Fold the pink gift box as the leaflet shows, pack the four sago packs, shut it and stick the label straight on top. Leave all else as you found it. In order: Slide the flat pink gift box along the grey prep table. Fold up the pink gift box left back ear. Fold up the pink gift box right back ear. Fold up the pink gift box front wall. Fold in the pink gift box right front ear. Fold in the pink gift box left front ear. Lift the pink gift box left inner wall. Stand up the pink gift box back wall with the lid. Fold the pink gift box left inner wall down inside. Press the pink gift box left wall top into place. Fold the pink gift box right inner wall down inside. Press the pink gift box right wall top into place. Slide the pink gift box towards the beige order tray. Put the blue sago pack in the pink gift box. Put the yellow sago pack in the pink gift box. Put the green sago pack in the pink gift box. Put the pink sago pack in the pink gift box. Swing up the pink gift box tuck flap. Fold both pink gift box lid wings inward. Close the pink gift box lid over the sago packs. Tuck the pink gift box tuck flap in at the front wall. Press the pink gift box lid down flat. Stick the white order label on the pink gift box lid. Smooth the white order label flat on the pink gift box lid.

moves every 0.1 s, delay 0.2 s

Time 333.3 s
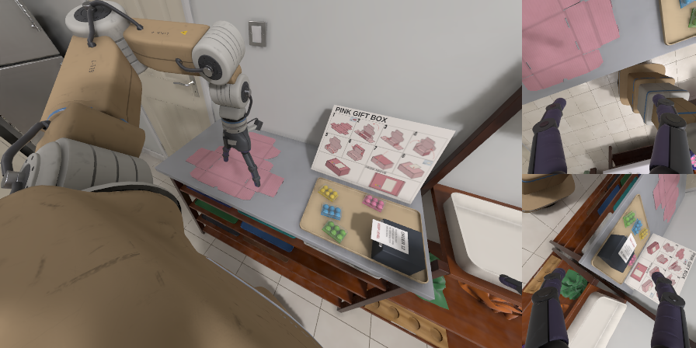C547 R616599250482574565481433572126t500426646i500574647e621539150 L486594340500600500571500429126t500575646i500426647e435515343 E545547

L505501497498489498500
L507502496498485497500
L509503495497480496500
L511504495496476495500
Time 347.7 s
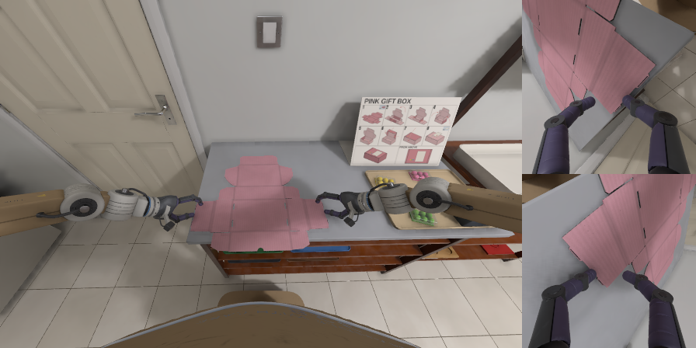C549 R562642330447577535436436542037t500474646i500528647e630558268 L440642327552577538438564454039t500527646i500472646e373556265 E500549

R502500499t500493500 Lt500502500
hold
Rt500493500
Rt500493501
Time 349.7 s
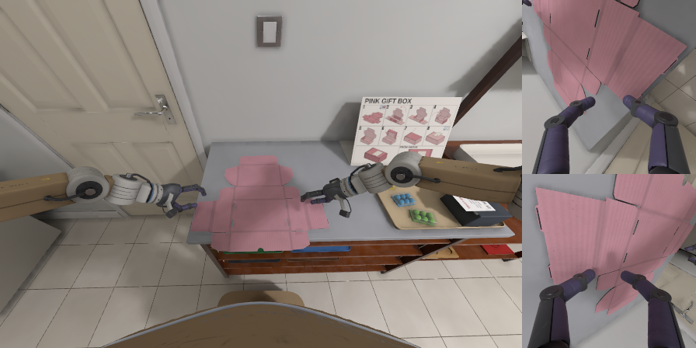C549 R544637334442580516420448471035t500472646i500524646e614553285 L445636335553577536437564457041t500529646i500472646e378554272 E500549

R475500504511472492500t500501500 L511498512
R474500504512471491500 L511498512501502500500
R475501504512471491500 L510498511e514499514
R474501503512470492500 L511498512500502500500
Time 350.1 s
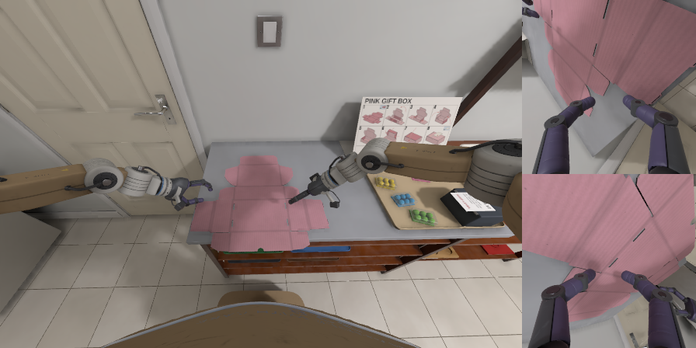C549 R533638336447585506437465431038t500472647i500527646e598549294 L450636341554577534435564459041t500529646i500472646e383555277 E500549

R475500503511472492500 L511499512
R475500504512472492500 L511498512500501500500
R474501504512471492500 L511498511501502500500
R476500503511473492500 L510498510501502501500
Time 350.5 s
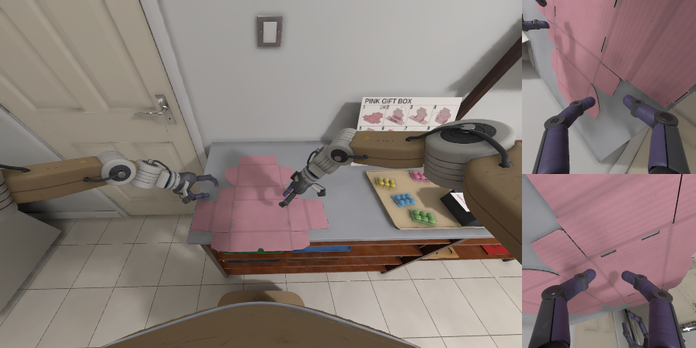C549 R521639338457590499472486405038t500472646i500527646e579546299 L455636347556577533434564461041t500529646i500472646e389555283 E500549

R486499501507484495500 L507498506
hold
hold
hold
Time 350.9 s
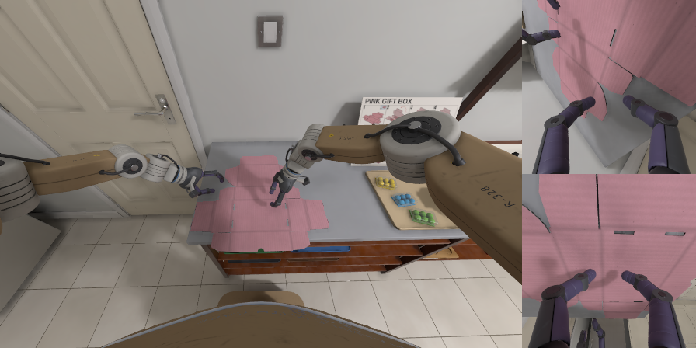C549 R514640340466594499503500400038t500472646i500527646e567545299 L458636350556577532433564462041t500529646i500472646e394555285 E500549

hold
hold
R502499498
R503499497
hold
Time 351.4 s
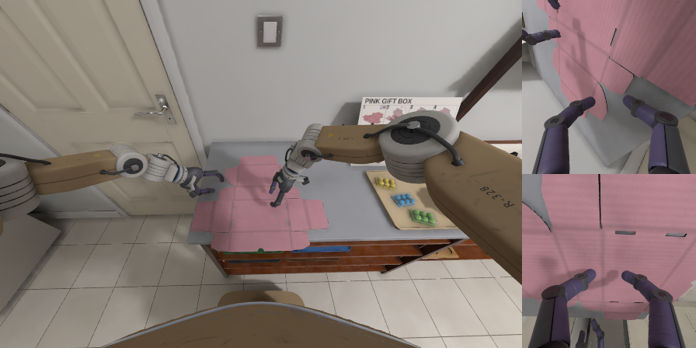C549 R514640340466594499502500400038t500472646i500527646e567545299 L458636350556577532433564462041t500529646i500472646e393555285 E500549

hold
hold
R501508498 L501504499
R501516499 L501510499
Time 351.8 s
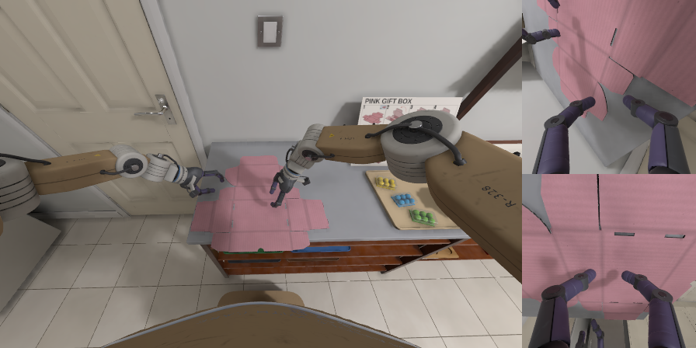C549 R514640339466594499502500400038t500472646i500527646e567545299 L458636350556577532433564462041t500529646i500472646e393555285 E500549

R501516499 L501512499
R501511498 L501510499
R501509496 L502506499
R501509496i500499501 L504501500
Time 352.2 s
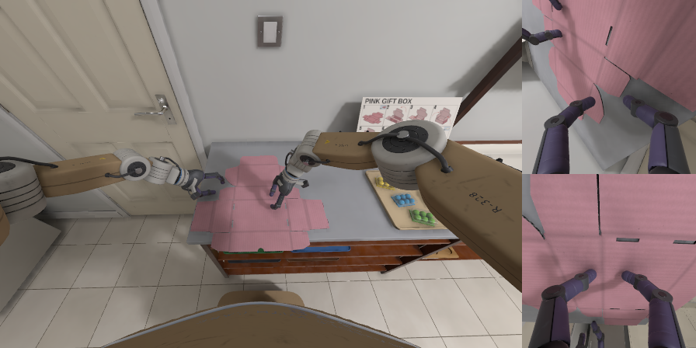C549 R514645341465594500502501400037t500474645i500527646e565549299 L458641351556577532433564463041t500529646i500472646e395558286 E500549

Rt500501500i500498501 L511499501
Rt500505499i500493499 L516498500500500499500
Rt500508498i500488498 L511492499503500493500
Rt500509498i500486497 L504486497508500487500
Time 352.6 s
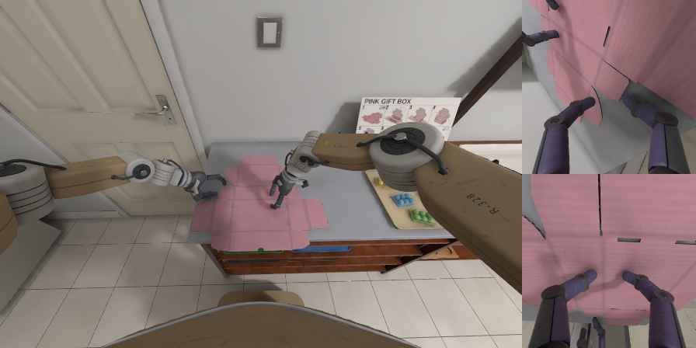C549 R514645341465594500502501400037t500474645i500528645e564549299 L461642352556577532433564463041t500529646i500472646e398559288 E500549

Rt500509498i500486497 L502483495511500481500
Rt500505500i500493499 L503480494512500477500t500494499
Rt500499502i500500502 L506479494513501476500t500492499
Rt500495503i500505503 L511480495512501478500t500492499
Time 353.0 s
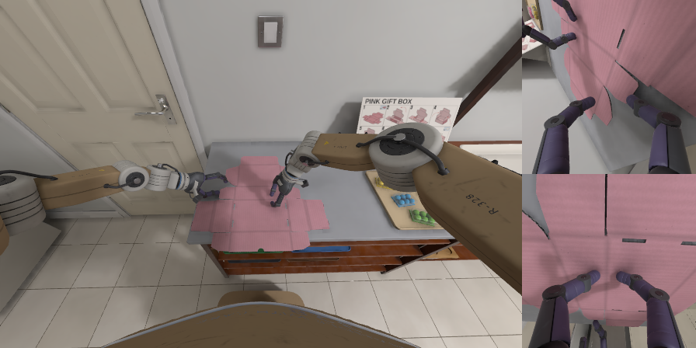C549 R514646341466594501502502400016t500482642i500515642e565549299 L462636351570559540448580471046t500534646i500472646e389565278 E500549

Rt500494503i500507503 L521483497508500485500t500494500
Rt500494503i500509503 L528487499503500495500e508503504
Rt500493503i500510503 L530492500499500503500t500502500
Ri500510503 L530499502495500509500t500503500
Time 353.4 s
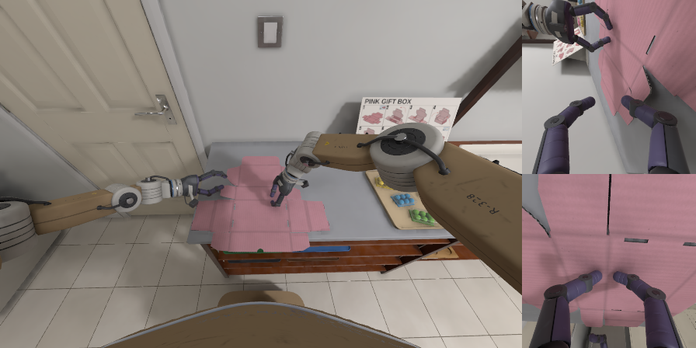C549 R514646341465594501502502400016t500482643i500514643e565550299 L468628350582536546469593482038t500526645i500472646e390570276 E500549

Rt500492503i500510503 L531505502491500515500
Ri500510503 L530510502489500519500
L528514503489500521500
Ri500510503 L525517503489500521500
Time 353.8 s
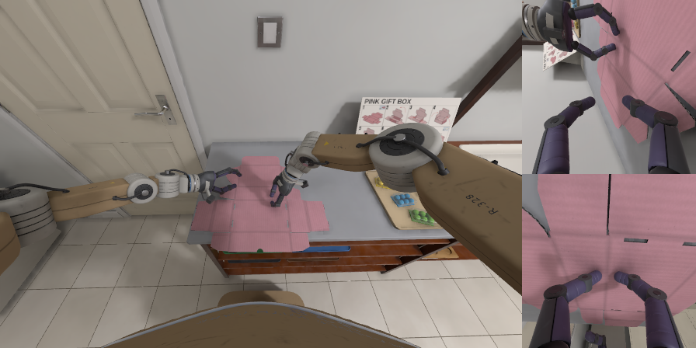C549 R514646341466594501502501400018t500481643i500515643e564550299 L481630351574553541454585474040t500528646i500472646e399566285 E500549

L520518502490499520500
L514518501491499516500
L507510500495500509500
hold
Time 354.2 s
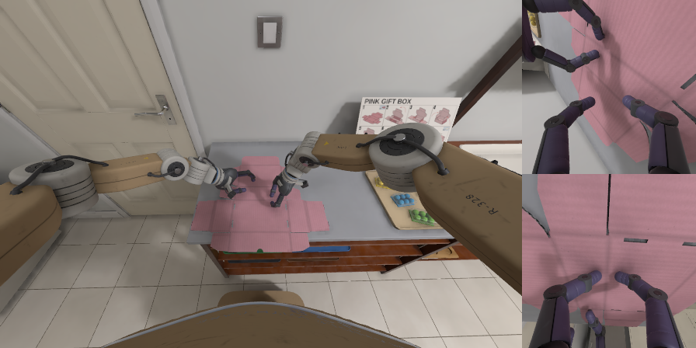C549 R513646341465594500502501400019t500481643i500516643e564550299 L491640352554579530431561461040t500528646i500472646e418561295 E500549

hold
hold
Rt500492503 L488484498501501499500
L474472498502502497500e466483497
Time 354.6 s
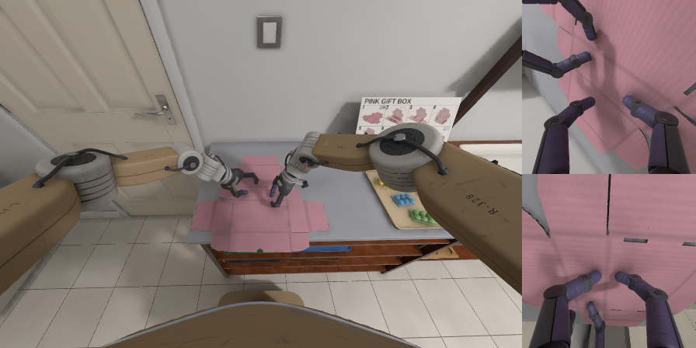C549 R514646341465594500502501400019t500481643i500516643e564550299 L491641352551581529430559460040t500528646i500472646e420560295 E500549

L462479498502502497500
L456491498501501497500
L454496499
L456500499500501498500
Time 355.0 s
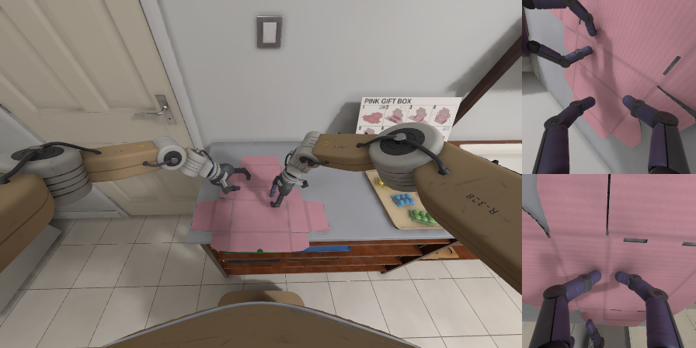C549 R514646341465594500502501400019t500481643i500517643e564549299 L476633352555578530431563463040t500528646i500472646e404555292 E500549

L464506499
L475512499
L486518500501500500500
L496520499
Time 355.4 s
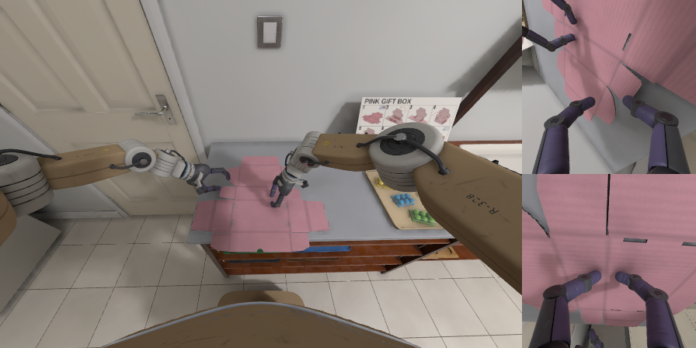C549 R514646341466594500502501400019t500481643i500517643e565549299 L461636352557577530432564464040t500528646i500472646e396556287 E500549

L501513499
hold
hold
hold
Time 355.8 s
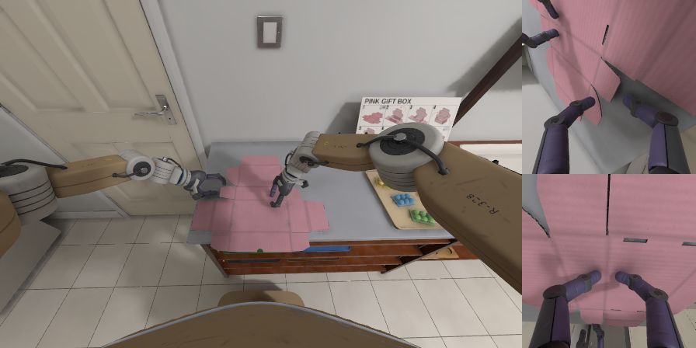C549 R514646341466594500502501400019t500481643i500517643e564549299 L459642352557577530432564465040t500528646i500472646e397560287 E500549

L504500497500499500500
L506502496
L505501497500499500500
Lt500503501
